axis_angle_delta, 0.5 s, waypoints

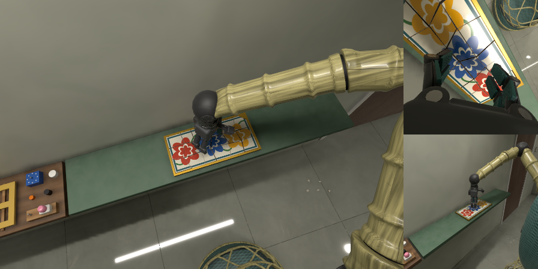R 637 -89 62, 1 0 -100, -49 87 0, 82. Base. Camera 320 42 856, 39 -13 -91, -39 -92 -4

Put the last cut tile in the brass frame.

position: -1.0 -1.7 5.2; rotation: -0.01 0.00 1.00 34.6; gripper: 11.2
base: 0.0 0.0 0.0
